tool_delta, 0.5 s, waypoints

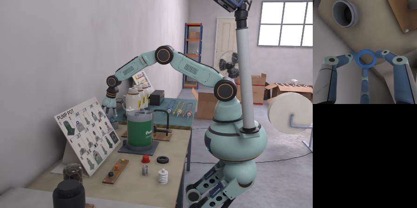R -306 482 1564, -24 97 7, 16 11 -98, 50, tips 0 -31 147, 32 18 147, -28 16 147. Base. Camera 582, 0 24 97, 100 -2 0

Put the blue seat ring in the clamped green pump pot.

R487503388510464538485t500505499i495497499m505497498 B500500500
